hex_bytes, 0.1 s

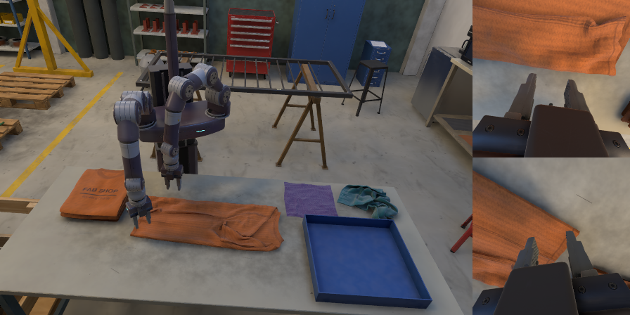R -357 1044 945, 1 100 0, -83 1 -56, 44. L -256 1029 1169, 1 100 1, -99 1 10, 45. Base. Camera 1952, 3 58 81, 100 -5 0

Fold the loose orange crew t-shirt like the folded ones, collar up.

7E381C8107F57FB8C987F81488581F7FE80D80186A800800800
